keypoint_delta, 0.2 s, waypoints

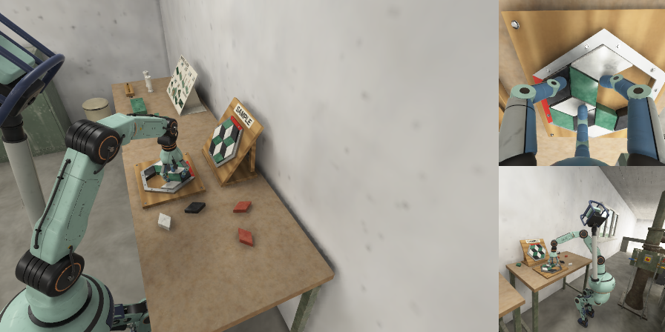R -307 817 928, 1 100 2, -99 1 10, 58, tips 0 -35 146, 34 19 147, -31 20 147. Base. Camera 871, 2 63 77, 100 -3 0

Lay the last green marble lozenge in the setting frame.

R500485500504500500496500500t500500500i500500500m500500500 B500501499
